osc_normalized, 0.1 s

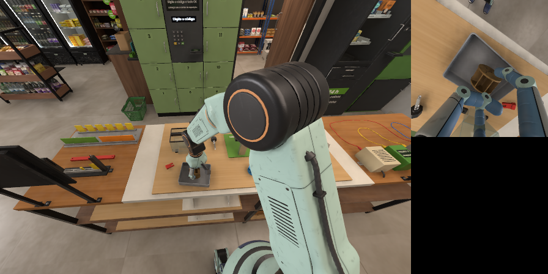R 398 222 930, 1 0 -100, -1 100 0, 56, tips 0 28 103, 34 20 149, -34 20 149. Base. Head -4 48. Camera 49 205 1559, 67 -4 -74, -7 -100 0

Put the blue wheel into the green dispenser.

[0.000, 0.000, 0.000, 0.000, 0.000, 0.000, 0.27, 0.000, 0.000, 0.000, -0.006, -0.006, -0.003, 0.006, -0.006, -0.003, 0.000, 0.000, 0.000, 0.000, 0.000]
